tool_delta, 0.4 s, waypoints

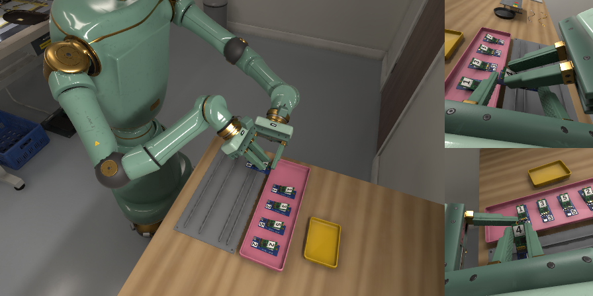R 116 642 524, 70 63 -34, -43 0 -90, 21. L 113 655 540, -38 47 -80, -90 0 43, 69. Camera 732, 0 74 67, 100 0 0

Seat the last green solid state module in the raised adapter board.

R491500496500499501489 L501496499502500500488
